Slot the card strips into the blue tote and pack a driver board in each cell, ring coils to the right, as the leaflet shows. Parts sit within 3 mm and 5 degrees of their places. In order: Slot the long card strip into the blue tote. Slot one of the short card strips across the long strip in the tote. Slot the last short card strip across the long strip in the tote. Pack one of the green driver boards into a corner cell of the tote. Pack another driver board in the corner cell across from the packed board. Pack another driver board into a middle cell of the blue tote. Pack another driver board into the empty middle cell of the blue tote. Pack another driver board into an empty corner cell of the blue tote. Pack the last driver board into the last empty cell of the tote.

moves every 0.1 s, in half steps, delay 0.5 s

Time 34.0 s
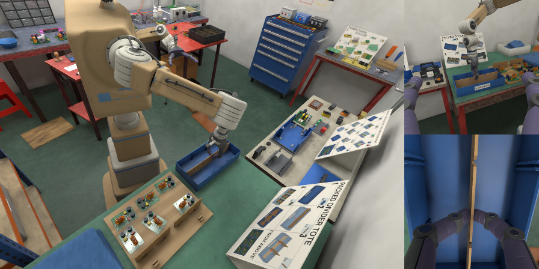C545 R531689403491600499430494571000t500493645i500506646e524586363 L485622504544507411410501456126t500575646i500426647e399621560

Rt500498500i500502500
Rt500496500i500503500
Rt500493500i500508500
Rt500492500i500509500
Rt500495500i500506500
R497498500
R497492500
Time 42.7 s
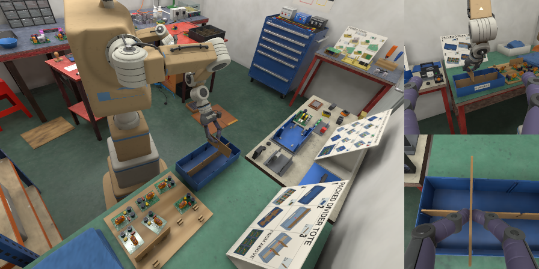C545 R534671413545577454428500430000t500492645i500505645e515572422 L485622504544507411410501456126t500575646i500426647e398620560

R500510494
R502508496
R502508496
R497508497
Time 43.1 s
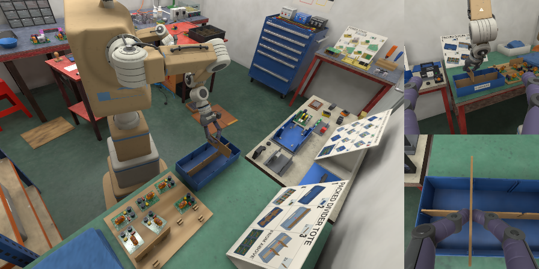C545 R534672413545577455428501430000t500492645i500505645e515573422 L485622504544507411410501456126t500575646i500426647e398620560

R494508500
R493506504
R494506503
R496508498
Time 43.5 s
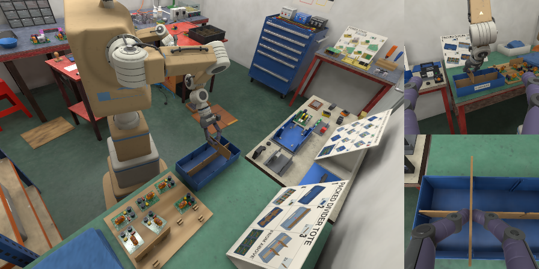C545 R534674413546577455428503431000t500492645i500505645e515575422 L485622504544507411410501456126t500575646i500426647e398620560

R499510496
R502510496
R503508494
R500508494
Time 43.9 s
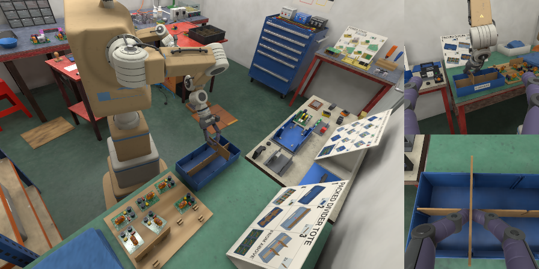C545 R533676413546577455428503431000t500492645i500505645e515577422 L485622504544507411410501456126t500575646i500426647e398620560

R497508497
R499508499
R497508500
R496506501
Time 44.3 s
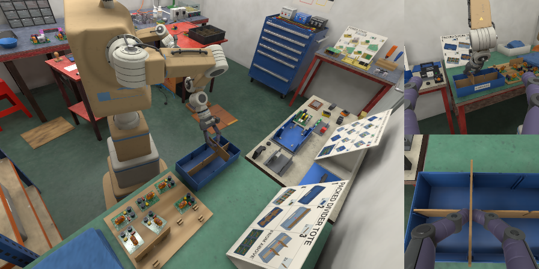C545 R534678413546577455428503431000t500492645i500505645e514578422 L485622504544507411410501456126t500575646i500426647e398620560

R496506501
R497508500
R500508497
R502506493
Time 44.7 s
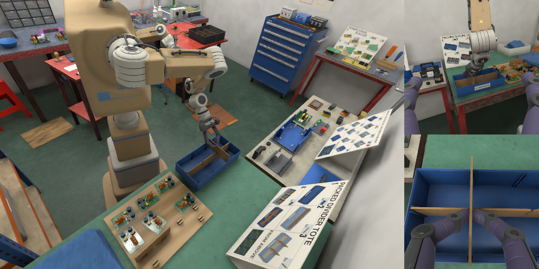C545 R534680413546577455428502431000t500492645i500505645e514580422 L485622504544507411410501456126t500575646i500426647e398620560

R503506492
R502508493
R502508496
R499508499
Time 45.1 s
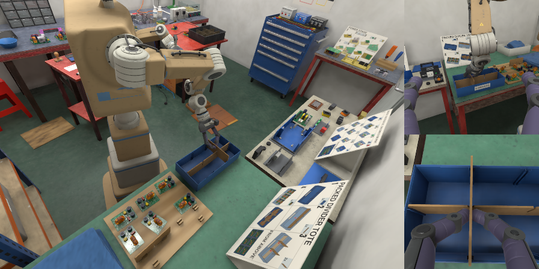C545 R533682413546577455428502431000t500492645i500505645e513582423 L485622504544507411410501456126t500575646i500426647e399620560

R496506501
R494506503
R496508501
R497508497
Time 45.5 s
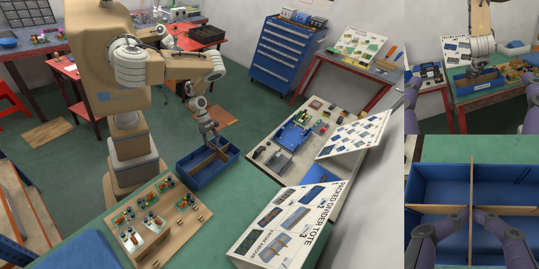C545 R534684413546577455428502431000t500492645i500505645e513584423 L485622504544507411410501456126t500575646i500426647e398620560

R499508496
R502506493
R503506494
R500508497
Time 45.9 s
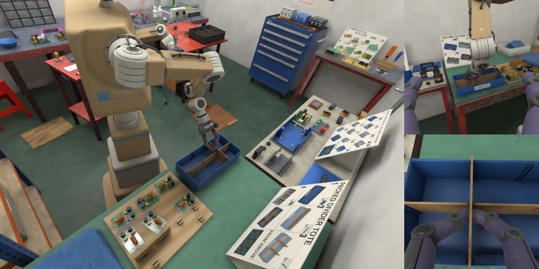C545 R534685413546577455428502431000t500492645i500505645e513585423 L485622504544507411410501456126t500575646i500426647e399620560

R499506499
hold
hold
R497498497
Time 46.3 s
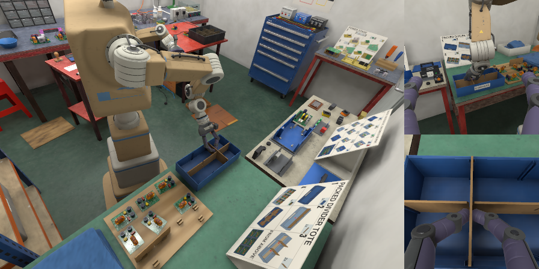C545 R534687413546577455428502431000t500492645i500505645e512587423 L485622504544507411410501456126t500575646i500426647e398620560

hold
Rt500509496i500488494
R499498499t500501500i500499500
Rt500498500i500502500
Rt500496500i500504500
Rt500493500i500508500
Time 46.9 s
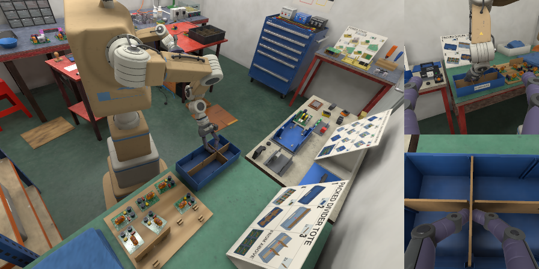C545 R534689413546577455428503431000t500492645i500505645e512588423 L485622504544507411410501456126t500575646i500426647e399620560

Rt500493500i500508500
Rt500497501
Rt500499501
R500486497i500501501
R500466497
R495448488501506501500
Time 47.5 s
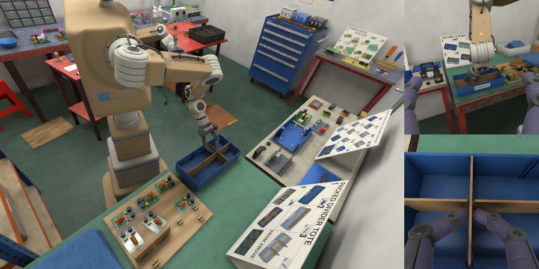C545 R534689413546577455428503431006t500487645i500510646e512588423 L485622504544507411410501456126t500575646i500426647e398620560

R490432477503516503500
R478438452505526506500t500498500i500502500
R464460422508536509500
R452482397511542509500
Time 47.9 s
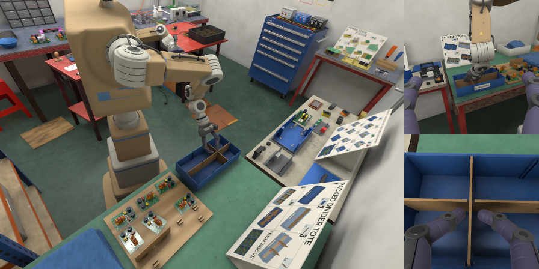C545 R534688413546577455428503431016t500484646i500516646e512587423 L485622504544507411410501456126t500575646i500426647e398620560

R448494387510544508500
R446496387511546506500
R446498387512546508500e526484387
R444498386514546506500e517484373
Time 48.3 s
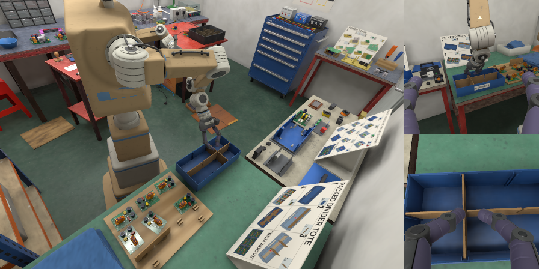C545 R532676409540579453422503438016t500483646i500516647e517577418 L485622504544507411410501456126t500575646i500426647e398620560

R446498387513546505500e504498347
R446498387514546503500e481510319
R446498384513544502500e457512301
R447498386514544501500e418512301
